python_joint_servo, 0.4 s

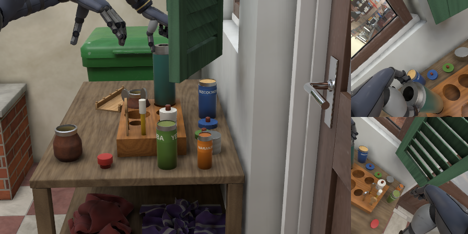R joints 111 40 -78 114 79 -96 72, 495 -119 1082, 0 0 -100, 100 0 0, 96, tips 15 -12 123, 21 106 124, 4 106 125, -13 107 122, -28 104 102. L joints 107 46 -99 88 76 -66 46, 655 243 979, 0 0 -100, -100 0 0, 48, tips 15 -16 124, 24 -78 125, 7 -78 125, -10 -42 56, -22 -42 51. Torso joints 586. Base. Camera 660 -1322 1321, 2 94 -35, 100 -3 -1
right.servo_j([1.936, 0.696, -1.363, 1.984, 1.384, -1.679, 1.256])
right.gripper.move(0.096)
right.move_thumb(0.015, -0.012, 0.123)
right.move_index(0.021, 0.106, 0.124)
right.move_middle(0.004, 0.106, 0.125)
right.move_ring(-0.013, 0.107, 0.122)
right.move_little(-0.028, 0.104, 0.102)
left.servo_j([1.861, 0.798, -1.731, 1.527, 1.326, -1.153, 0.798])
left.gripper.move(0.048)
left.move_thumb(0.015, -0.016, 0.124)
left.move_index(0.024, -0.078, 0.125)
left.move_middle(0.007, -0.078, 0.125)
left.move_ring(-0.010, -0.042, 0.056)
left.move_little(-0.022, -0.042, 0.051)
torso.move(0.586)
base.move(0.000, 0.000, 0.000)

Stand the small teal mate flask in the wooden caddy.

right.servo_j([1.936, 0.697, -1.363, 1.985, 1.384, -1.679, 1.257])
left.servo_j([1.850, 0.807, -1.733, 1.539, 1.315, -1.145, 0.806])
left.gripper.move(0.033)
left.move_thumb(0.017, -0.047, 0.116)
left.move_index(0.023, -0.062, 0.122)
left.move_middle(0.006, -0.062, 0.121)
left.move_ring(-0.010, -0.042, 0.057)
left.move_little(-0.022, -0.042, 0.050)
